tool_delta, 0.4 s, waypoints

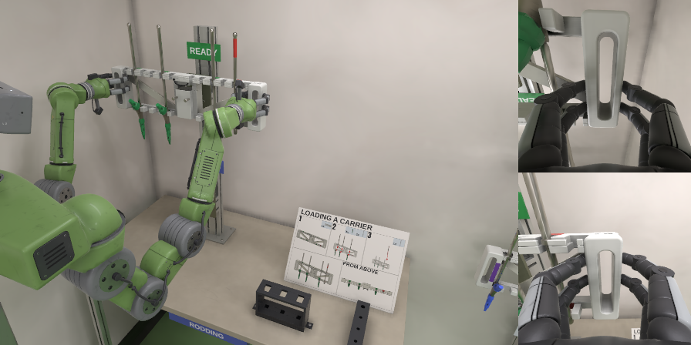R -5 328 1136, 38 0 92, 92 0 -38, 42, tips 19 -29 146, 18 28 146, -18 28 146, -18 -29 146. L -511 328 1349, 38 1 92, -92 0 38, 42, tips 19 27 146, 18 -30 146, -18 -30 146, -18 27 146. Base. Camera 1056, 1 46 89, 100 -2 0

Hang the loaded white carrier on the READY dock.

R503500510500500500485t500531488i500459480m500458480r500542480 L498502510500499500485t500469487i500545479m500543479r500459480 B500500500
